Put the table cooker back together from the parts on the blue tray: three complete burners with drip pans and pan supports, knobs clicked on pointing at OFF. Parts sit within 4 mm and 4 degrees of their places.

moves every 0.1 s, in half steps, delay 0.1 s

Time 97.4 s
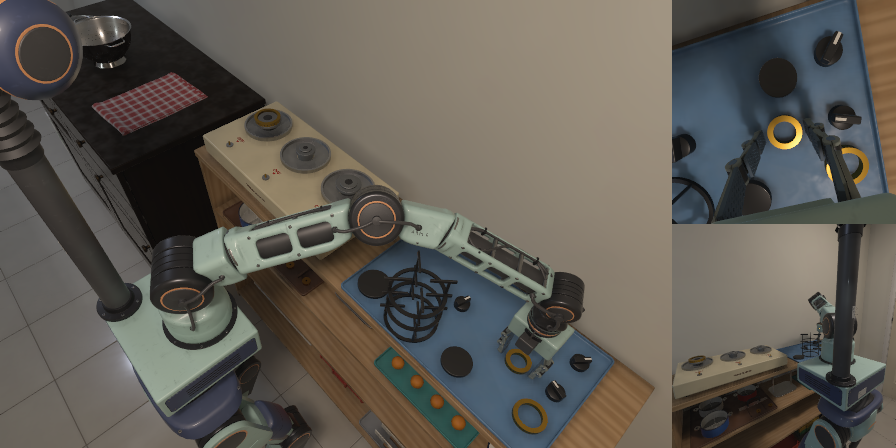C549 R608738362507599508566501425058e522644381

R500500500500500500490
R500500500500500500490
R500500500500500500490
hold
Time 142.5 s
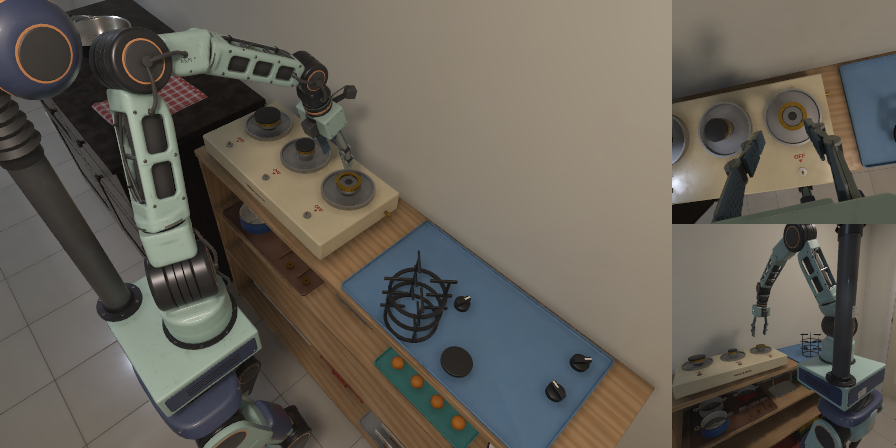C549 R507690470520595523572502431069e433587402

R554490410495496502500e530486465
R556490409496494502500e526490469
R555492408496494502500
R555492408495496502500
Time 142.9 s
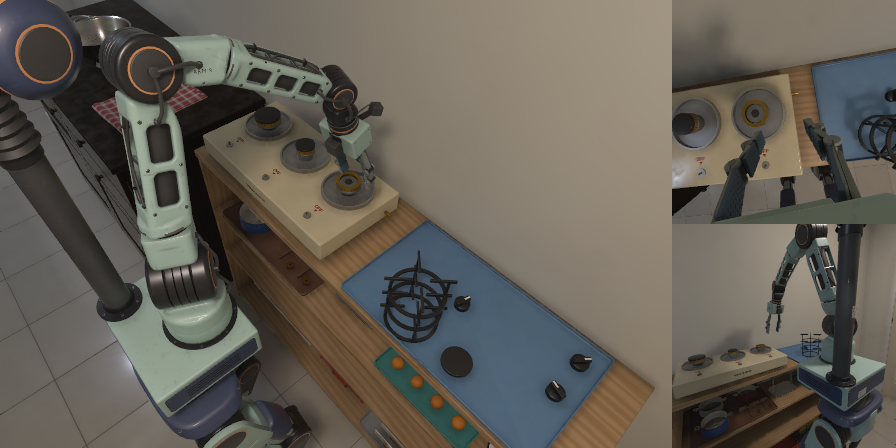C549 R520688450517596522575502434069e440585393

R553494408495496502500
R555494408495494502500
R555496406495494504500
R557498407495496504500e533508516
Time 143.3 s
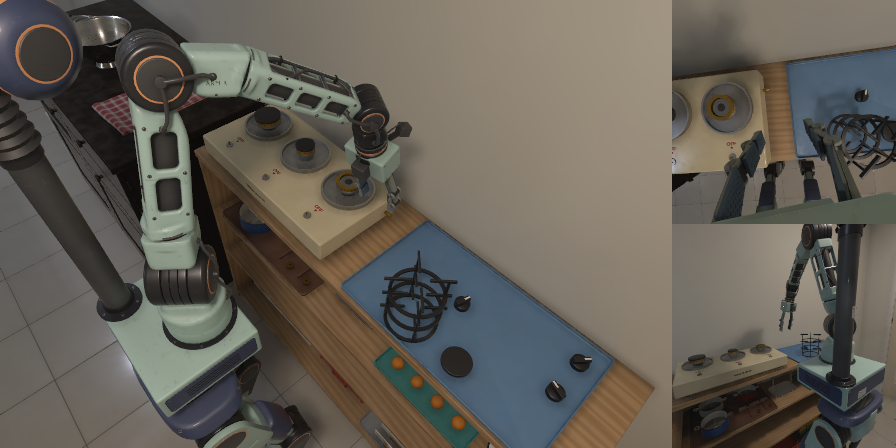C549 R532686430514597520578501437069e447584391

R555500408496496502500e536510521
R556498409496494502500
R555500408495494502500
R555504408495494502500
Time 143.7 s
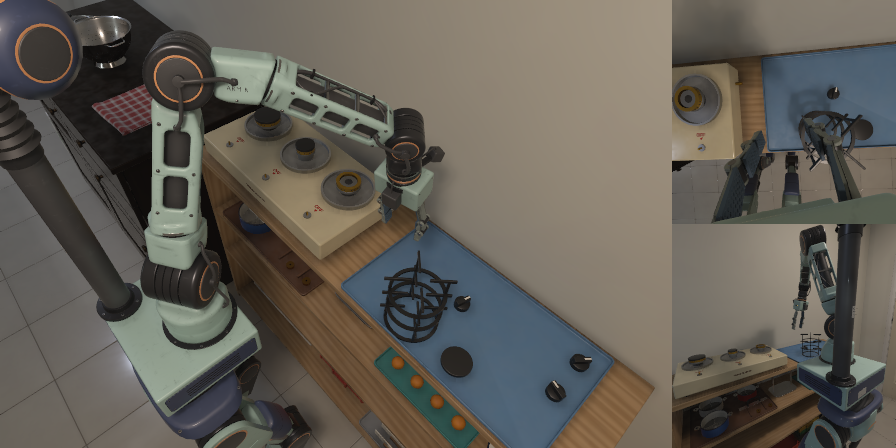C549 R543686412511598518580502440069e453586394

R555506408496494502500
R555508408496496500500e565526508
R555510408496496500500e569530507
R555514408496496502500
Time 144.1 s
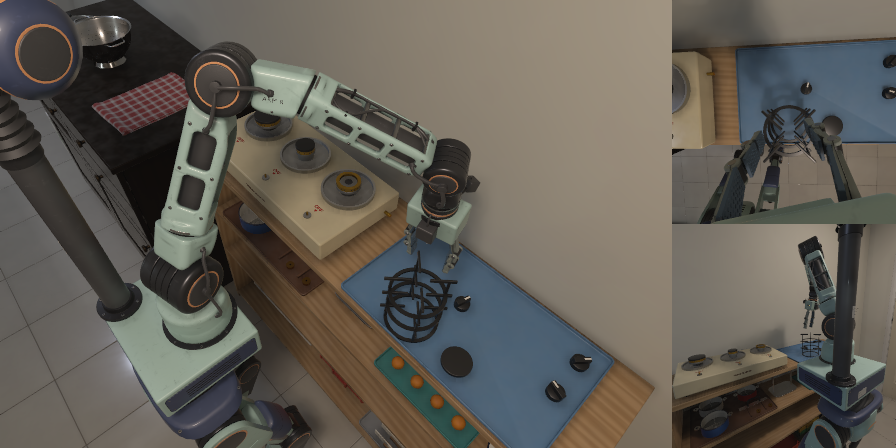C549 R556687391509598516583501444069e467591397

R553524408496496502500
R551534412496494502500
R545542423496494500515
R538554437496496500500e561540488
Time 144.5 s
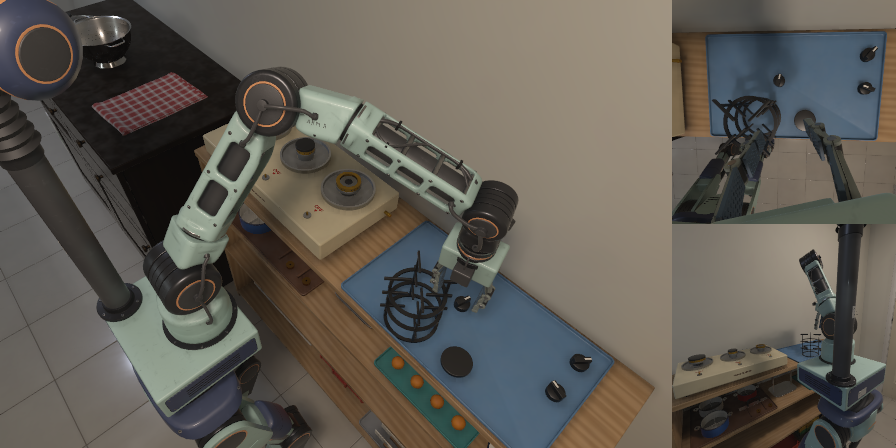C549 R569693369506599513585502448069e489601393

R526566456496496500500e553540496
R516578473e543538498
R507586486497498499500
R499590498496496500500
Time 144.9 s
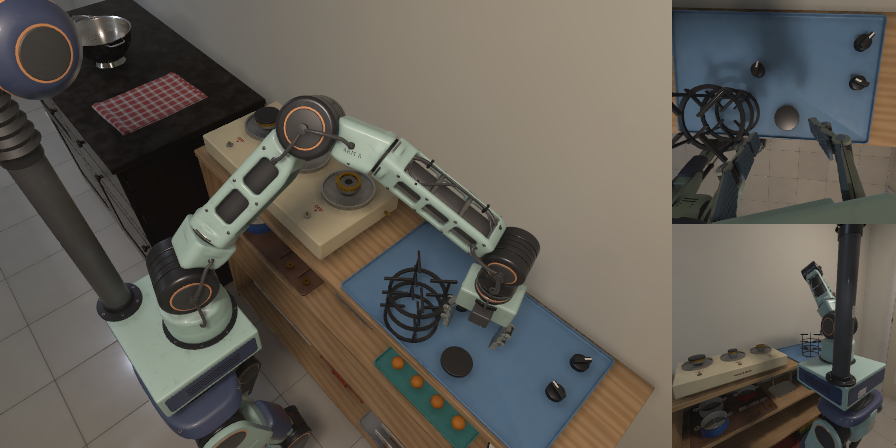C549 R574707361505599512586501450084e497608392

R495578504
R496556506497498499500
R497536503
R499520503500500500500
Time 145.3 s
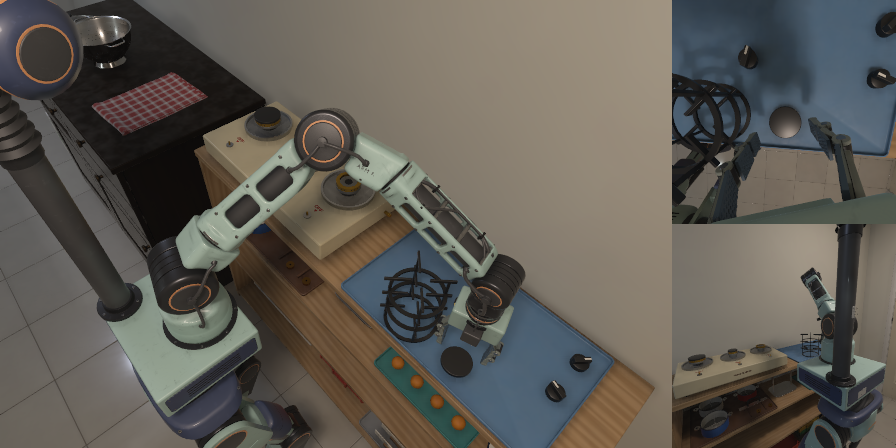C549 R574724361505599510588500452084e503614393

R500508500
hold
R500500500
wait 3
R502524499
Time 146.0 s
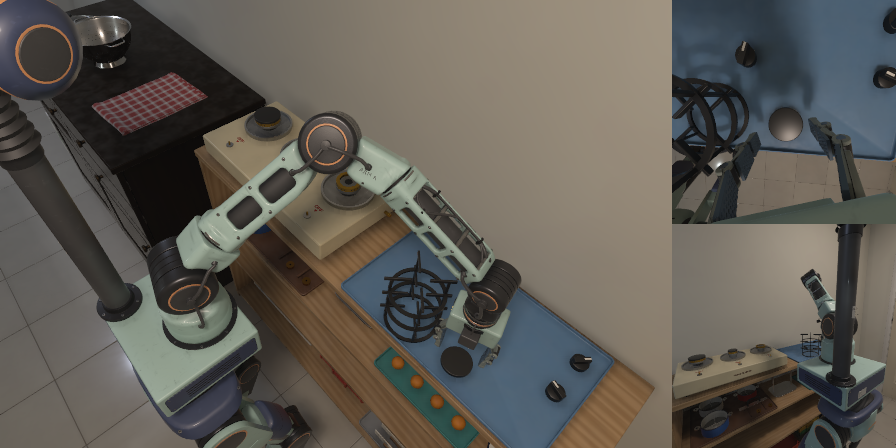C549 R574726361505599510588500452084e503615393

R503546501e518526507
R503550501
R502540499
R499528498
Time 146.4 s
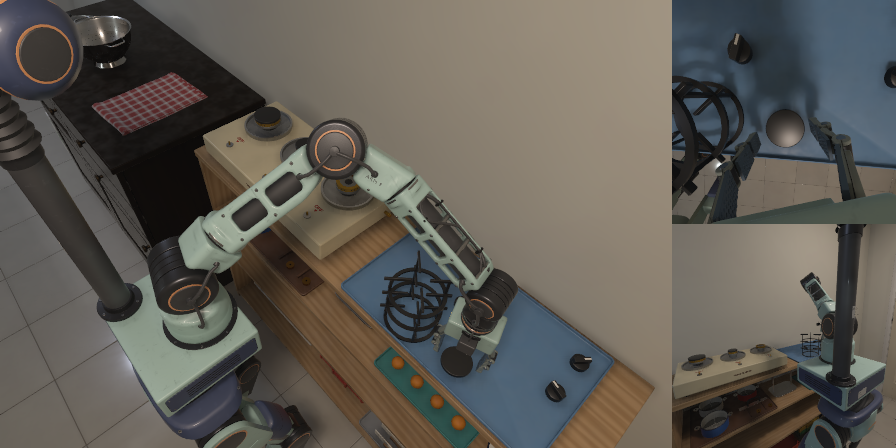C549 R574734362505599510588501452084e506619393

R500518500
R501508502
R500502500
hold
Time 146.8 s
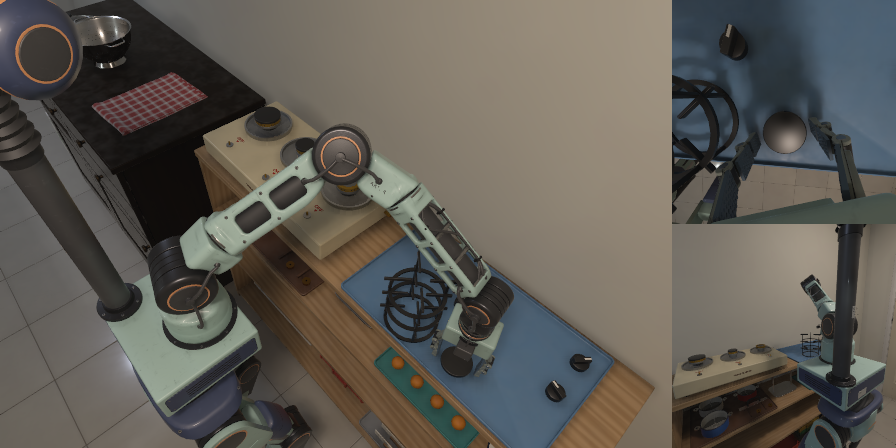C549 R574738361505599510588500452084e508621393

R500500500500500500460
R500500500500500500460
R500500500500500500460
R500500500500500500460
R500500500500500500490
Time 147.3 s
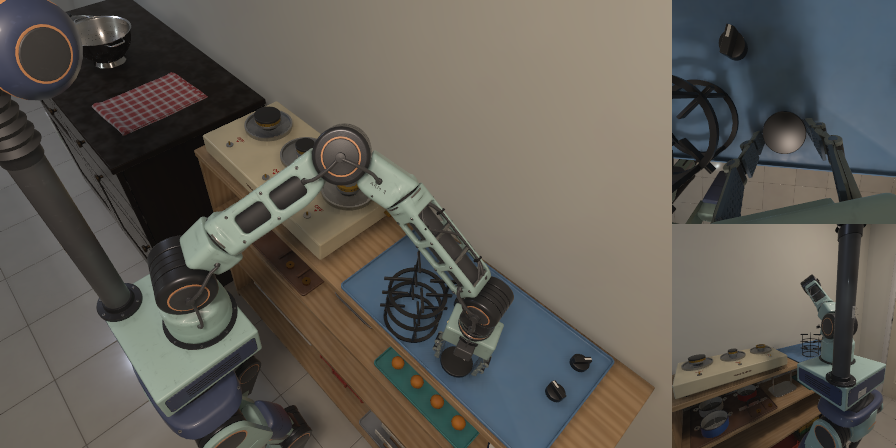C549 R574738361505599510588500452070e508621393

R500500500500500500490
R500500500500500500490
hold
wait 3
R500484500
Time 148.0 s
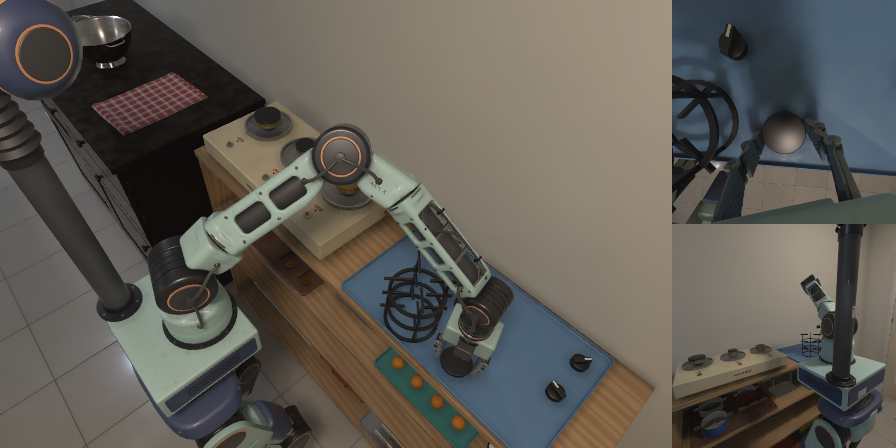C549 R574738361505599510588500452070e508621393

R500464500
R500436500500502500500
R500416500
R503402501500504500500e468464506
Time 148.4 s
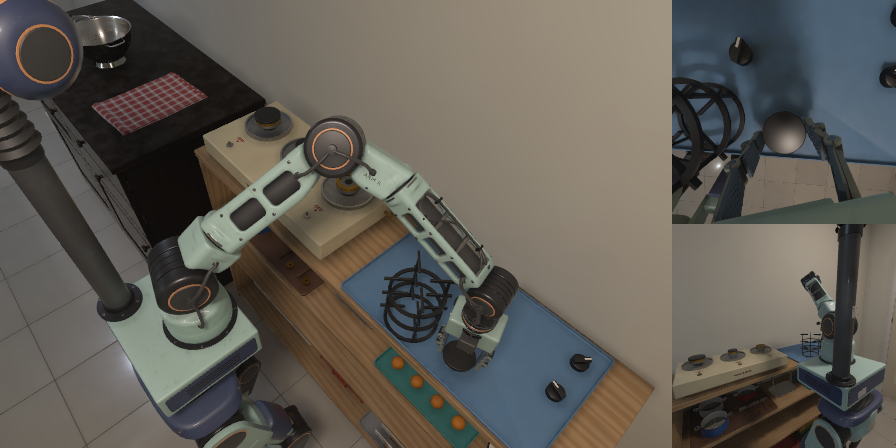C549 R574726361505599510587500451070e503615393

R503394503500506500500e466466506
R501394508500506500500e466466502
R499400512500506500500
R493418523501506502500
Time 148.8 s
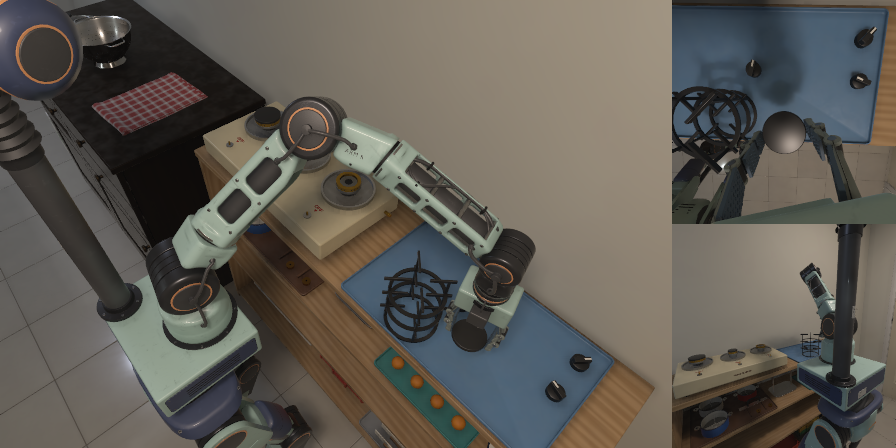C549 R574706362506599509585500447070e497609394

R487434534501504502500
R476450554500504500500
R464458573500506500500
R455466586500506500500e437470535
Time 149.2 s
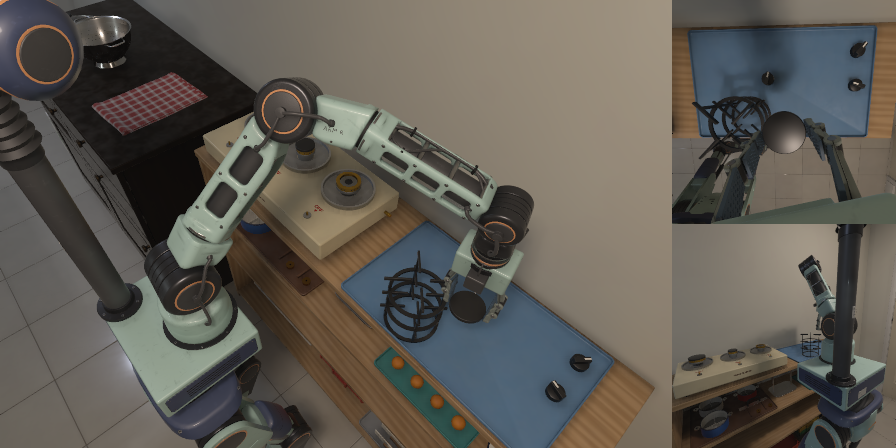C549 R570692372506599509583500444070e488602395

R452472589501506502500
R449476593501506502500
R447478592500506500500
R447482592500506500500e437482515
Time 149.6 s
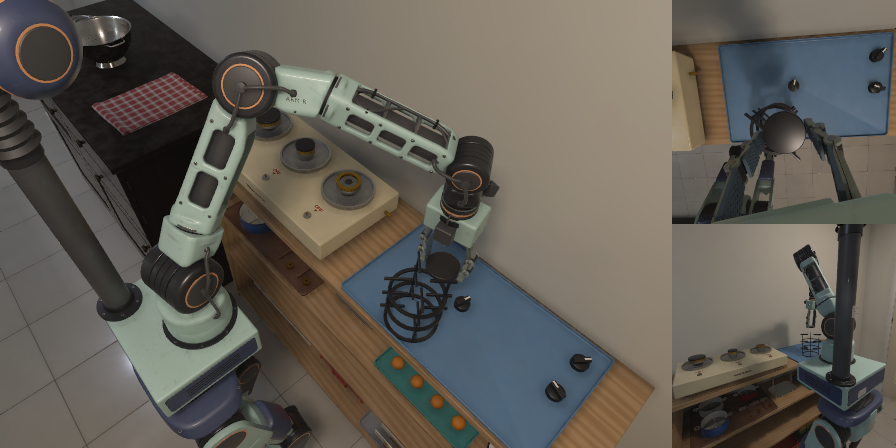C549 R558685394507599509580500440070e469594402

R449486593501506502500e442488517
R447488593501506502500e447490513
R447490593501508502500
R447494593501508502500
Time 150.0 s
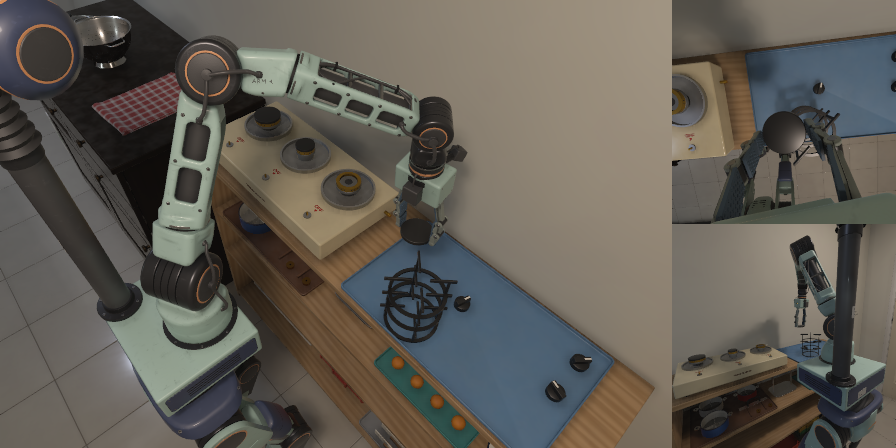C549 R546683415507599508576500435070e456591405

R450498594502506499500
R449502593502506499500e460500518
R449508593501506502500
R450516594501506502500
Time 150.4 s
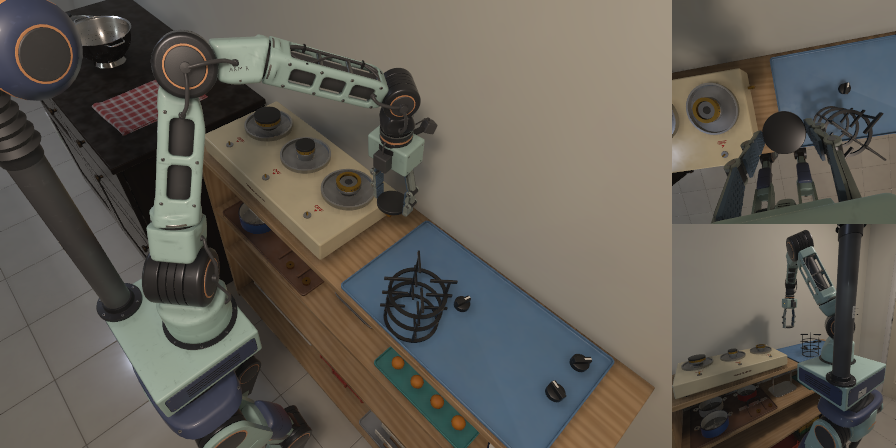C549 R534684435507599508573501431070e447591409

R452520594502506499500
R452526594502506499500e471520537
R455532592500506500500e474526544
R458540588500506500500e479530546
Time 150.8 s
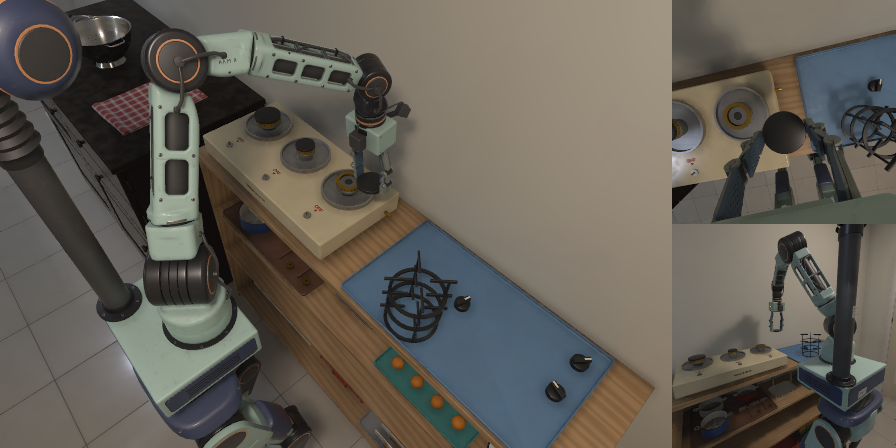C549 R523690456507599507569500428070e441596417

R459546586503504501500e483530545
R462548578503504501500
R470548566502504499500
R478538549502504499500
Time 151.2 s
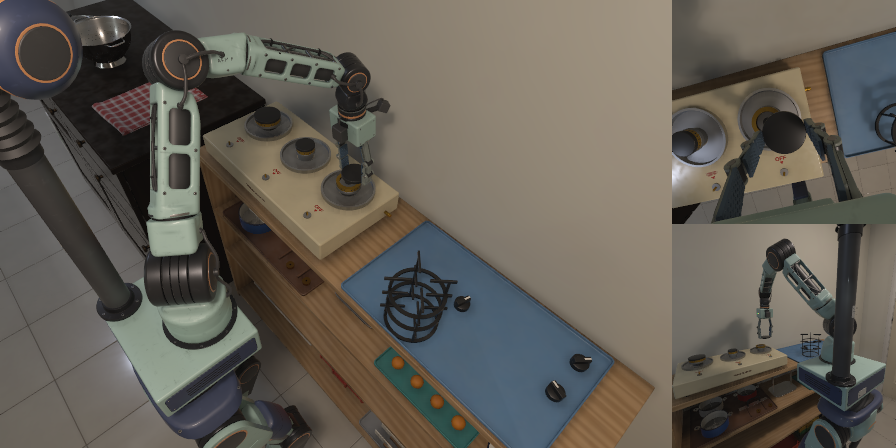C549 R516699471507600507567501426070e438601425

R486526532
R492516517
R499510507
hold
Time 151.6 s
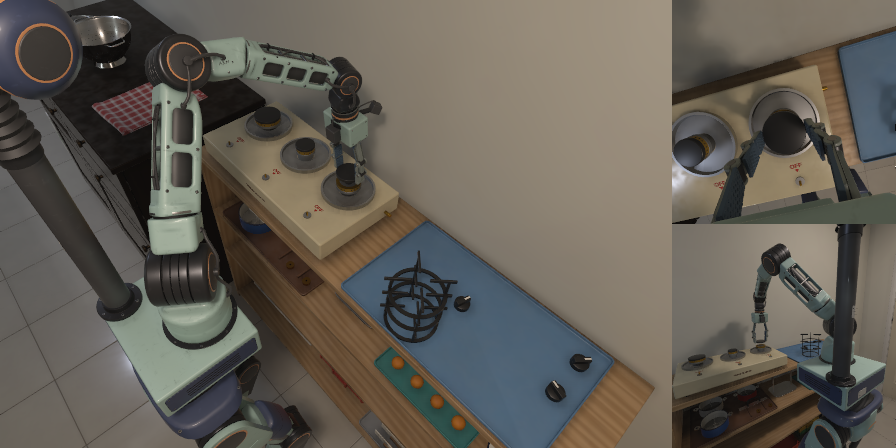C549 R513705478507599508566501425070e437605430

R500500500
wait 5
R501506502499500503500
R501514502497500503500
R501518502
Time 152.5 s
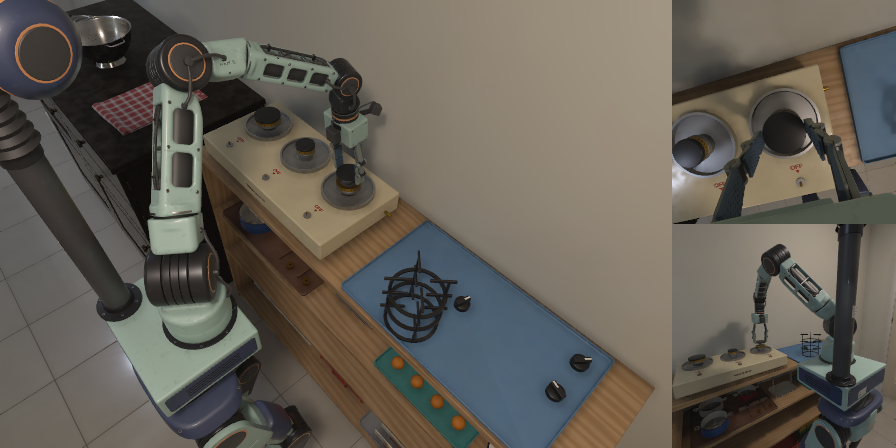C549 R513706478506600508566502425070e438606430

R500516500
R499516498
R500516500
R500510500
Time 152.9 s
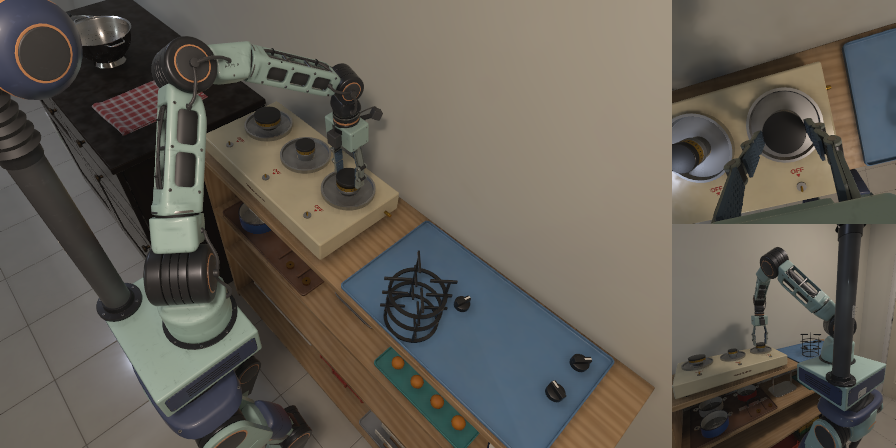C549 R513710478505600507566502425070e439608432

hold
hold
R500502500500500500512
hold
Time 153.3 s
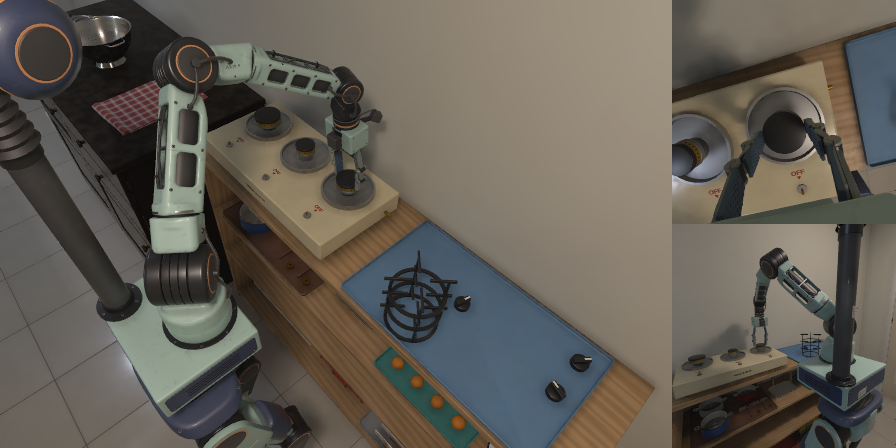C549 R513711478505600507566502425070e439608432

hold
hold
R499488498e494502501
R501470497
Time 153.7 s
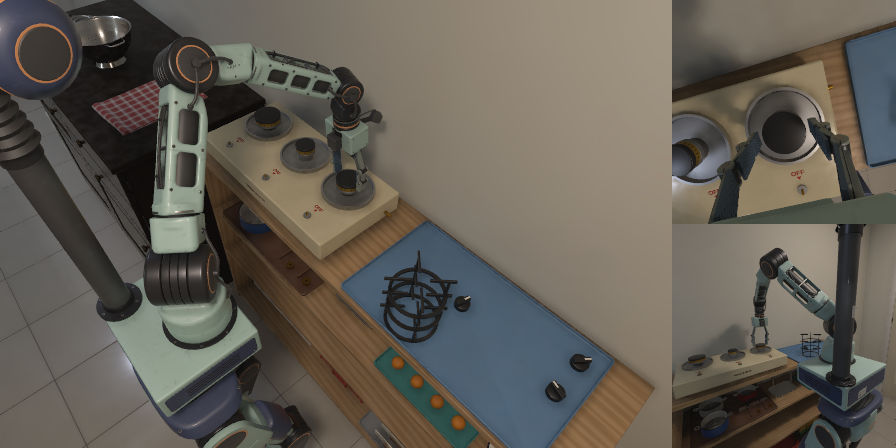C549 R513711478505600507566502425082e438608432

R502456490500498500500
R511448475500494500500
R517448455500488500500
R526450431502484499500
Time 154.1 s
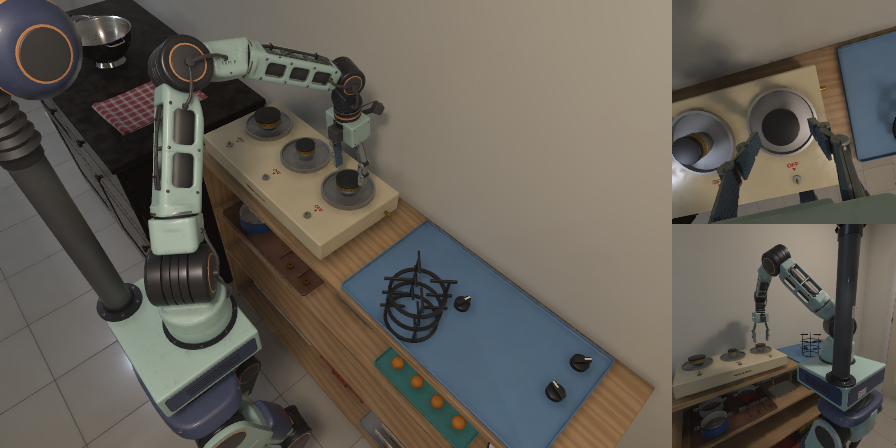C549 R515701474505600507568502427082e439602426

R532454418501482497500
R533462411501480497500e513462446
R536468408502478499500e516466447
R537472407502478499500
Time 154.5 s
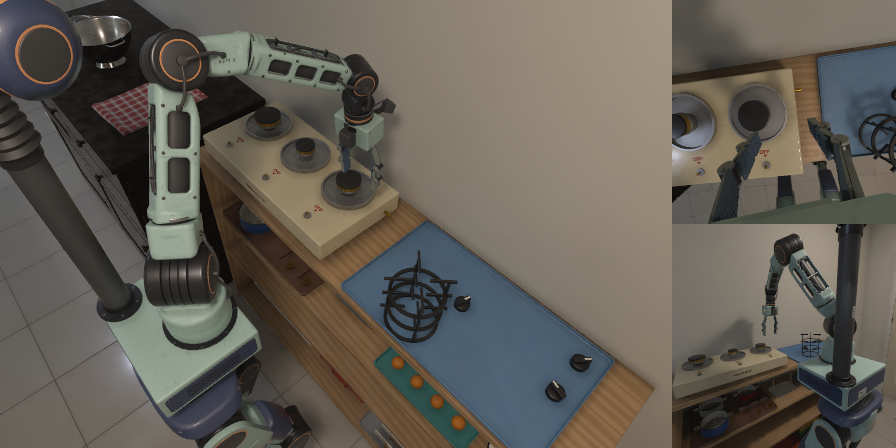C549 R521692459506599510577501436082e441595416

R536476408501478497460
R535478406501478497460
R535482406502478499460
R538484404502476499460e524488461
